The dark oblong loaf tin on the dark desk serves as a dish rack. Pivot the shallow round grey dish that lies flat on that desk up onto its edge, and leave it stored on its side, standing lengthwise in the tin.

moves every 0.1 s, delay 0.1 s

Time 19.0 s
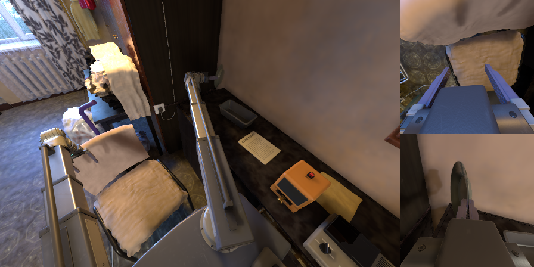C549 R530635505576528558563488423004e486618444 L348679348500600500577500564080e363618329

R500471498e499477499 L500469500e500477500
R500472499e499478500 L500469499e500478500
R500471499e499477500 L500469499e500477500
R500473499e500478500 L500471499e500478500
R500476499e500477500 L500475499e500477500
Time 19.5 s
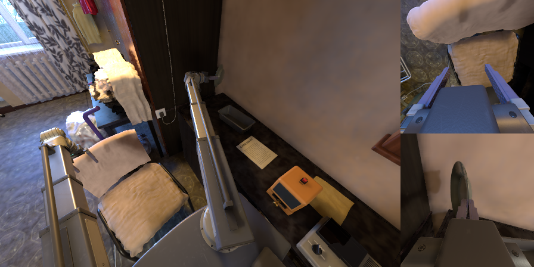C549 R529635505576528558563488423004e486617444 L348679348500600500577500564080e363617329

R500483499e500483500 L500481499e500483500
hold
hold
hold
hold
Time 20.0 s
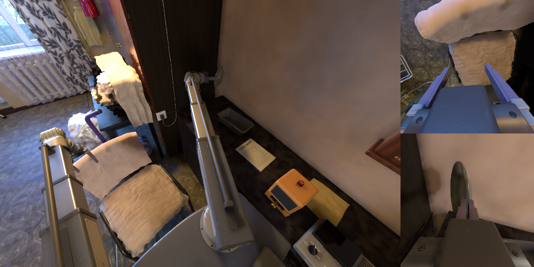C549 R530636505576530558563488423004e487616445 L348679348500600500577500564080e364616329

hold
R501496496501499499500
R502496493501498499500
R504495487501496498500
R506495482501494498500
R510496475500491498500
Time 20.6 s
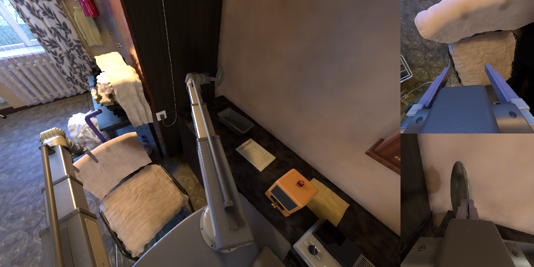C549 R531635501573529562567487427004e490617437 L348679348500600500577500564080e364617329

R512496471500489498500
R514496466500488497500
R513496465499487497500
R514497465499487497500
R514497466499487497500
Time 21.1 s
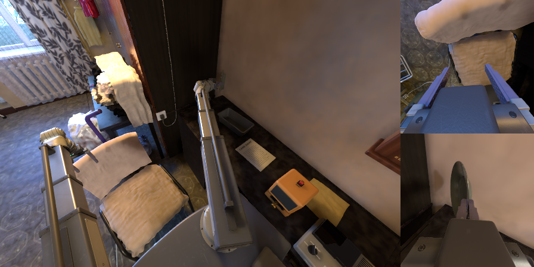C549 R537635486559530575580483443004e501617417 L348679348500600500577500564080e363617329

R516497465499487497500
R515498465499487497500
R515499464499487497500
R515499465499486497500
R515499465499486497500
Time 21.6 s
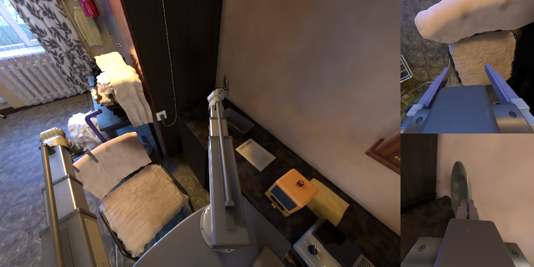C549 R545636468540531586591477466004e518617391 L348679348500600500577500564080e363617329

R515500465499486497500
R514501468498487496500
R513501471498488496500
R512502472498489496500
R513503470498488496500
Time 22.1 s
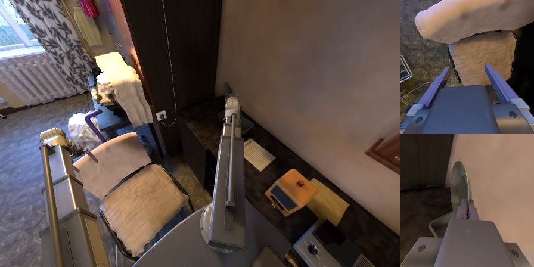C549 R552638451519534592595471491004e534617371 L348679348500600500577500564080e363617329

R513504469497487496500
R512505469497486495500
R511505469497487494500
R510506471497488494500
R508505476497489495500
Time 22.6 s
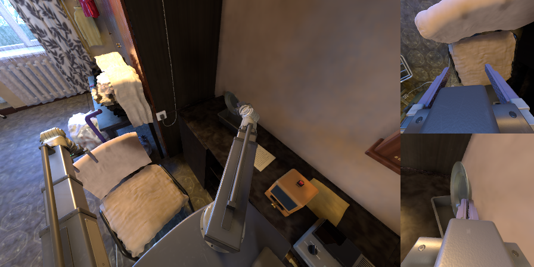C549 R559642435500541591592464517004e549617356 L348679348500600500577500564080e363617329

R506504481498492496500
R504503485498494496500
R502502489499496497500
R502501493500497498500
hold
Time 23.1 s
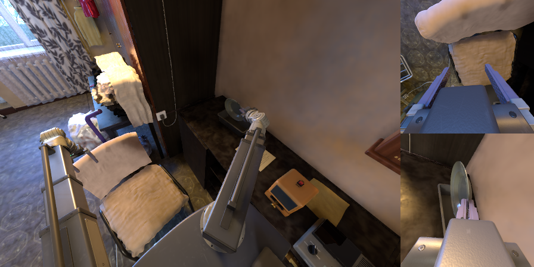C549 R562646427491546588586458531004e556617349 L348679348500600500577500564080e363617329

R500498499
R499497499501500501500
hold
R500498499
R500499500500500500500
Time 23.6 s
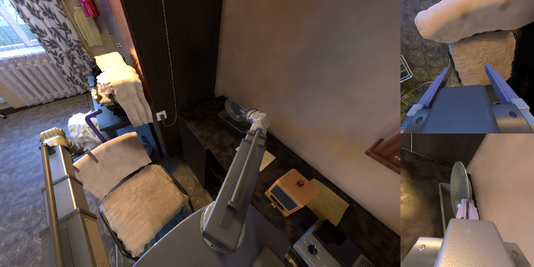C549 R562646426490546588586459531004e557617349 L348679348500600500577500564080e363617329

R499501500499500499500
R498505501497501497500
R497509502495502495500
R495512503494502494500
R493513502493502493500
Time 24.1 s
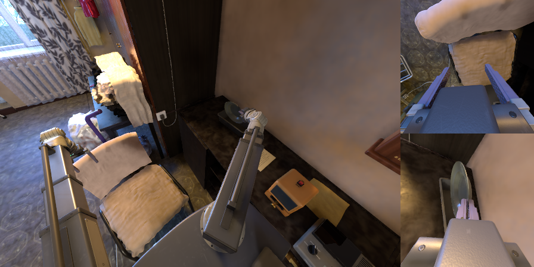C549 R562650427495553585584456533004e555617351 L348679348500600500577500564080e363617329

R492513501493502493500
R491512499493502494500
R492511499493502494500
R492509499493502494500
R493508499494501495500
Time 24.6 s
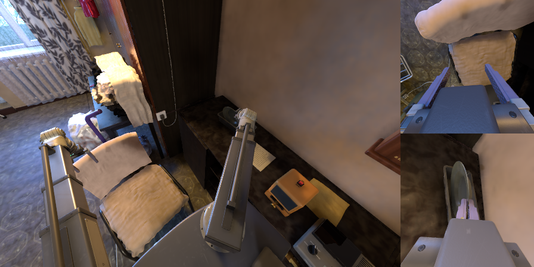C549 R558657428506565576579451536004e547617356 L348679348500600500577500564080e363617329

R494506499495501495500
R496505500496501496500
R497504501496501496500
R498503502497501497500
R498502501497500497500
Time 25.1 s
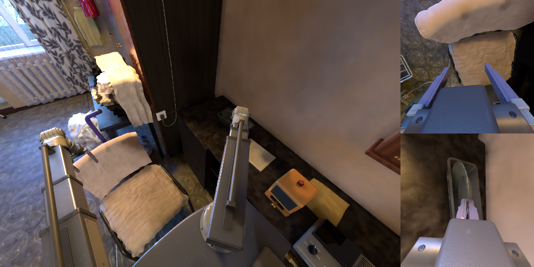C549 R555662428513572569576448540004e541617361 L348679348500600500577500564080e363617329

R499501501498500498500
R499500500498500499500
R499500500499500499500
hold
R500501500
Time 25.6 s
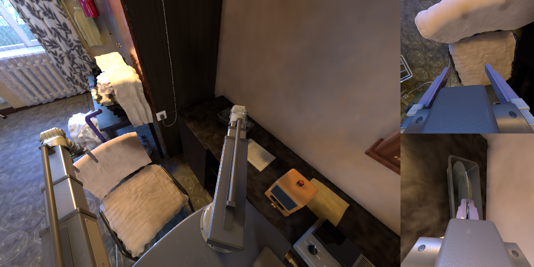C549 R555662429516573566574447541004e539617363 L348679348500600500577500564080e363617329

R500501500499500500500
hold
hold
R500502500498500500510
R500502500498500500507
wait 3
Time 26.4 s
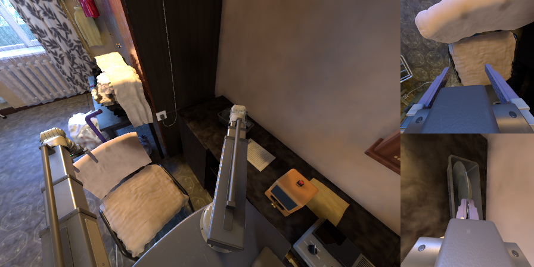C549 R555663429516574566574447541006e539617364 L348679348500600500577500564080e364617329

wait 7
R500499500500500500525
hold
hold
hold
hold
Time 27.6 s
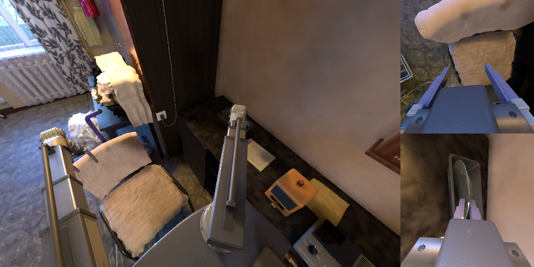C549 R555663429516574565574447542011e539617364 L348679348500600500577500564080e363617329

hold
hold
hold
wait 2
R500498499
R500497498501500500500
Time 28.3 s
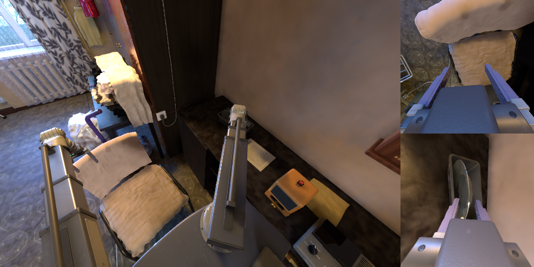C549 R555663429516574565574447542036e539617364 L348679348500600500577500564080e363617329

R500496496502500501500
R500495492503499503500
R501492489505499505500
R502489485507499506500
R502486484509498506500
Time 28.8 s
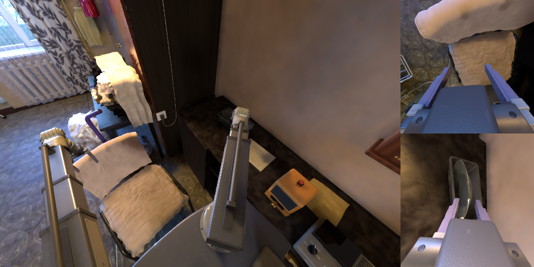C549 R555661426512571570576449539036e541617359 L348679348500600500577500564080e363617329

R502479490512498505500
R502473499515498503500
R502470509516499501500
R502471513516500500500
R501476512512500499500
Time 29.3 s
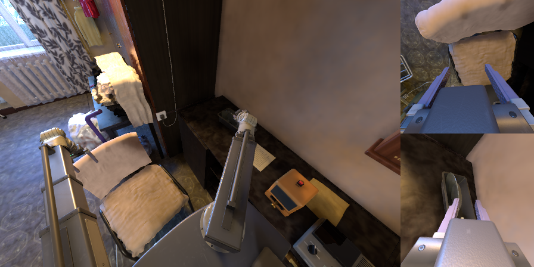C549 R557649425506552585578445529036e544617348 L348679348500600500577500564080e363617329

R500483508508500499500
R500491503504500500500
hold
hold
R499499500
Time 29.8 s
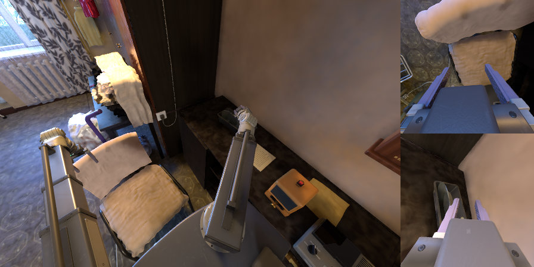C549 R557644427506543590578442523036e545617348 L348679348500600500577500564080e363617329

R499496501502500500540
R500488504505500500540
R500480507510500499540
R500472510514500499540
R500468510515500499537
R500471507513500499500
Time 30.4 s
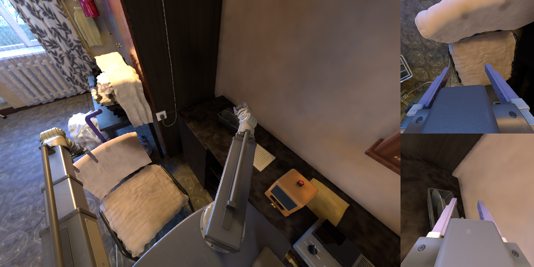C549 R557635431506529595578439514056e544617348 L348679348500600500577500564080e363617329

R500478504510500499500
R500487502
R500495500502500500500
hold
hold
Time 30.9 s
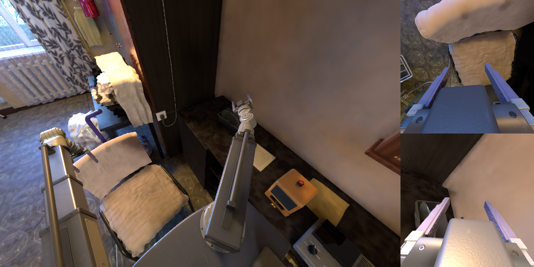C549 R557628433506518598577437507080e544617348 L348679348500600500577500564080e363617329

hold
hold
hold
hold
hold
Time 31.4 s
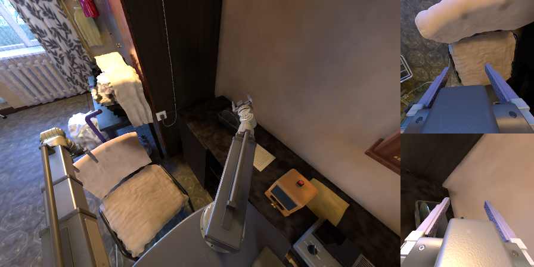C549 R557628433506518598577437507080e544617348 L348679348500600500577500564080e363617329

hold
hold
hold
hold
hold
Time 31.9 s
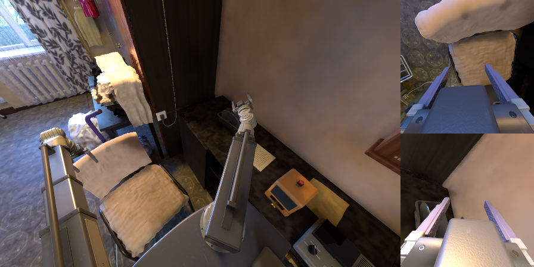C549 R557628433506518598577437507080e544617348 L348679348500600500577500564080e363617329

done
